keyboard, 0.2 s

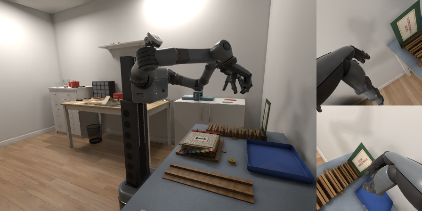R 399 95 805, -3 100 -1, 100 3 -9, 16, tips 17 31 123, 25 63 125, 6 63 124, -13 40 67. L 504 116 1097, 0 100 0, -89 0 46, 96, tips 17 13 122, 29 -106 123, 6 -107 125, -18 -107 121. Base. Camera 348, -1 19 98, 100 3 0

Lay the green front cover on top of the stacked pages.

R> d47 f2 w2 e6 x1
